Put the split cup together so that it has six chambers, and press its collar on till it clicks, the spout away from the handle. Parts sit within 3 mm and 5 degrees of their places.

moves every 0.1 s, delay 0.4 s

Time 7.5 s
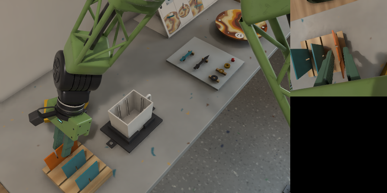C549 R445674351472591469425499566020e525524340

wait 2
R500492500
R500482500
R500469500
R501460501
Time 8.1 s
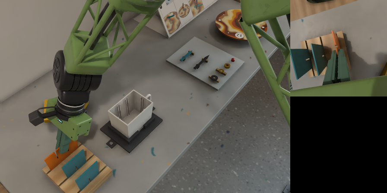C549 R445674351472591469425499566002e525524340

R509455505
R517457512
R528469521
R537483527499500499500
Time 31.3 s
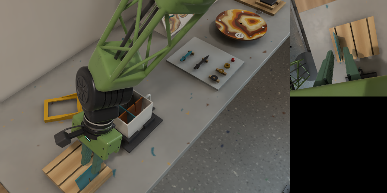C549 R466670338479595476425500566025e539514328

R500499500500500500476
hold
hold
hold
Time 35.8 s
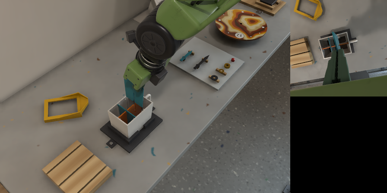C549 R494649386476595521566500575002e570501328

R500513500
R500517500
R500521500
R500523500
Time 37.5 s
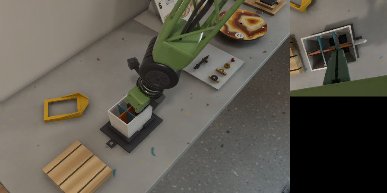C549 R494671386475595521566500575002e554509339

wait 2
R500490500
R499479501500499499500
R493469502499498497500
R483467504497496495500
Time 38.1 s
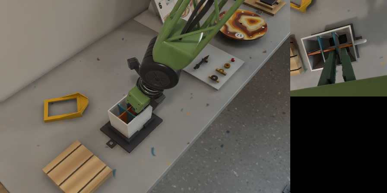C549 R494671386475595521566500575014e554509339

R471476506496490496500
R462489508496485497516
R457499510498482499500
R457499510499482502533
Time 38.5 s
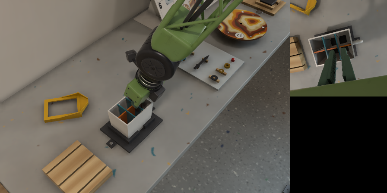C549 R493663386477595521565499576014e560506335

R458500510500482504500
R458501510500482505528
R458500510501482506500
R458501510501482506525
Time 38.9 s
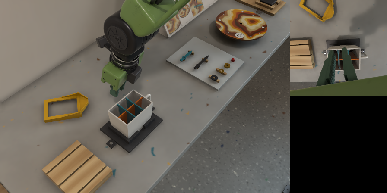C549 R480656389479597512552500586017e555509337

R459503510501482506500
R460506510501483506525
R463515509501483506500
R468524507501483506500
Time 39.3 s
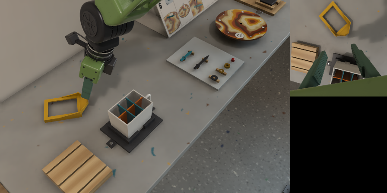C549 R459656394470595505523502597064e546514343

R477533505501486505500
R486537504501490503500
R493533502
R498524501500499501500
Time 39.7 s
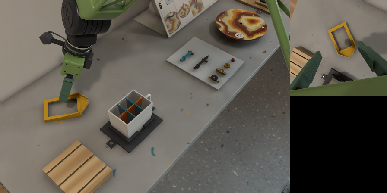C549 R442659398463593497496502600096e535522351

R501512500
hold
hold
hold
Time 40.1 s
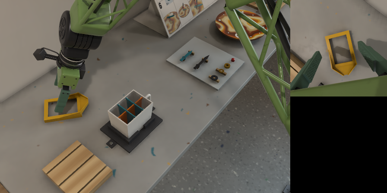C549 R435674399459591492481500598096e525532358

R500507500
R500513499
R500517500
R500516500
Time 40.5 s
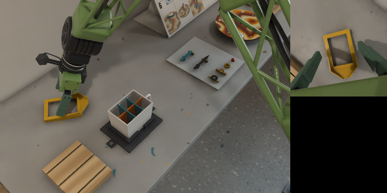C549 R435677399459591492481500598096e524533360

R500513500
R500509500
R501505500
R500502500
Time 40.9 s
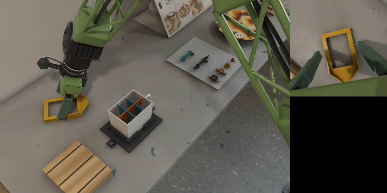C549 R435681399459591492481500598096e522535361

hold
R500500500500500500460
R500500500500500500460
R500500500500500500460
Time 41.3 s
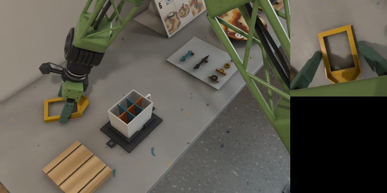C549 R435685399459591492481500598096e520538363

R500500500500500500460
R500500500500500500490
R500500500500500500490
R500500500500500500490
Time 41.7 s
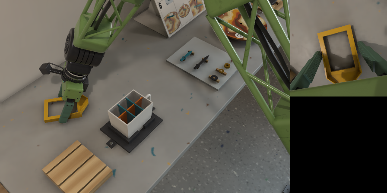C549 R435685399459591492481500598089e520538363

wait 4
R500492500
R500484500500501500500
R500477500499504497500
R500475500498509495500
R501477500498514495500
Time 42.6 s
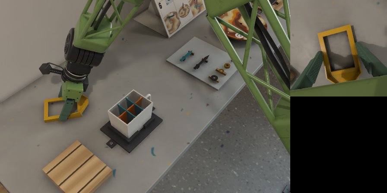C549 R435685399459591492481500598082e520538363

R502481500499517496500
R502483500500518496500
R504483499500518497500
R505484499501518498500
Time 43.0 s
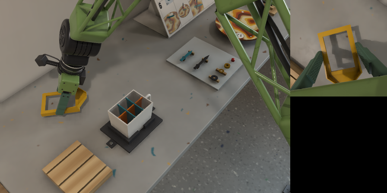C549 R435677399462592493487503599082e523533359

R506484499501519498500
R507485499501519498500
R509486498502518499500
R511487497502518499500
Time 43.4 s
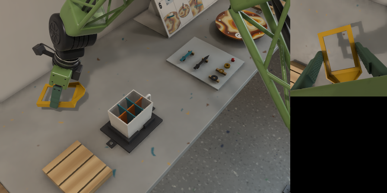C549 R436669399466594502514504599082e527528353

R513489497502519499500
R514491497502519499500
R515492496502519499500
R515494497502519500500
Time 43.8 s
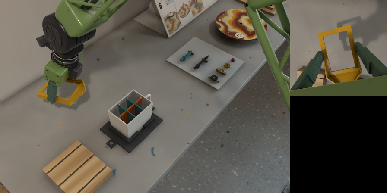C549 R439663399469595511538502593082e530523346

R517496496502519500500
R517498496501518500500
R516499495501518500500
R517499496502519499500
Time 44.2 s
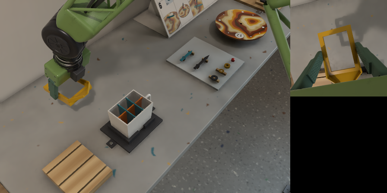C549 R445658397476594523565498576082e534519341

R517499496502519499500
R517500496502519500500
R517500495502518500500
R517500495502518500500
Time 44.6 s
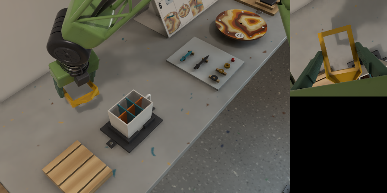C549 R452657395483594531583497555082e536517337

R517500495501519500500
R518500495501519500500
R518501495502518500500
R517500495502518501500
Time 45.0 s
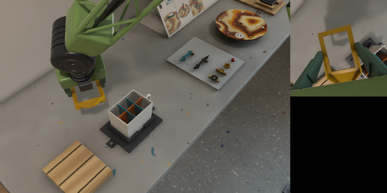C549 R460656394493593537595495530082e537516334

R516500495501519501500
R517500495501519500500
R517500495501518500500
R517500495501518501500
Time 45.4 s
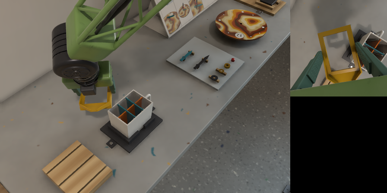C549 R468656391503592540600496502082e538515332

R518500495501518501500
R517501495501518500500
R517501495501519500500
R518502495501518501500
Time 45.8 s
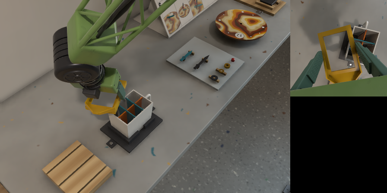C549 R475656389513591539597497474082e538514331

R519503494500516501500
R518507495500511500500
R515511496500506500500
R509508497
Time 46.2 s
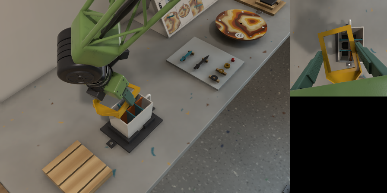C549 R482657387522591536587499451082e539514331

R503502499
hold
hold
R500502500
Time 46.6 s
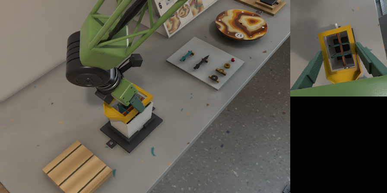C549 R490660385528591532575500434082e540514332

R499504500
R499506501
R500506500
R500506500
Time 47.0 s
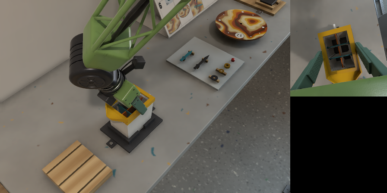C549 R491660385528591532575500434082e540514332

R500506500
R500506501
R500504501
R500504501
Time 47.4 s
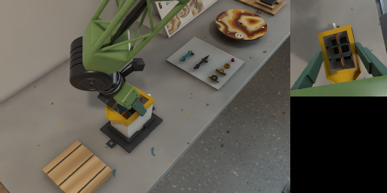C549 R491663385528591532575500434082e538515333

R500504501
hold
hold
R500502501
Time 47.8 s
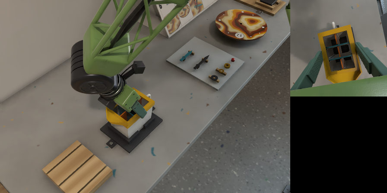C549 R491665385528591532575500434082e537516333

R500500500500500500518
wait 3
R500498500
R500487500
R501475499
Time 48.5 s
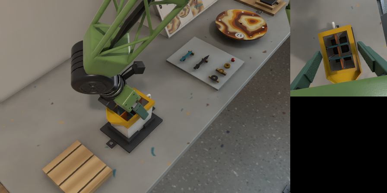C549 R491665385528591532575500434099e537516333

R505464496
R509460494
R511465492
R511475492
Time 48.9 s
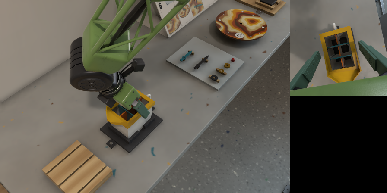C549 R491661385528591532575500434100e538515332

R507487496
hold
hold
hold
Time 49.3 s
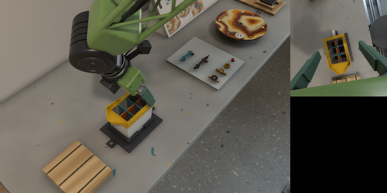C549 R495646382528591532575500434100e550508326

hold
hold
hold
hold
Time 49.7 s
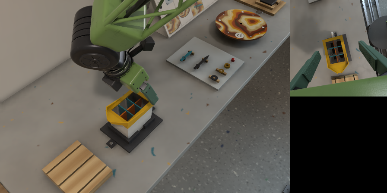C549 R496643381528591532575500434100e554506324

hold
hold
hold
hold
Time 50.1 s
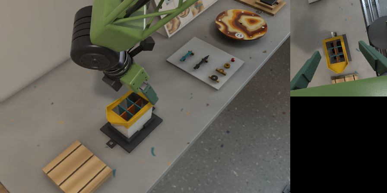C549 R496643381528591532575500434100e554506324

hold
hold
hold
hold
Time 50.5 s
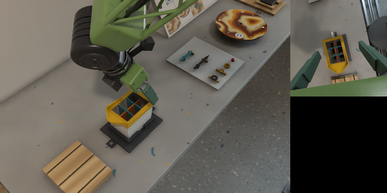C549 R496643381528591532575500434100e554506324

done
